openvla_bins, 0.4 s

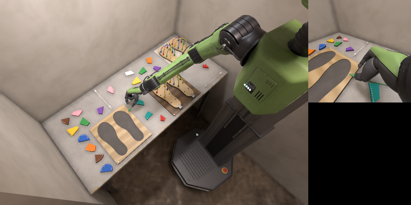R -148 7 1190, -25 81 52, -86 -43 26, 12, tips 15 28 125, 15 65 126, 7 44 74, -10 40 66. Base. Camera 1105, 1 -49 -87

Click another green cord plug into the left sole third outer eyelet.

131 126 131 106 116 130 23 128 130 128 128 128 128 128 128 128 128 128 128 128 128 128
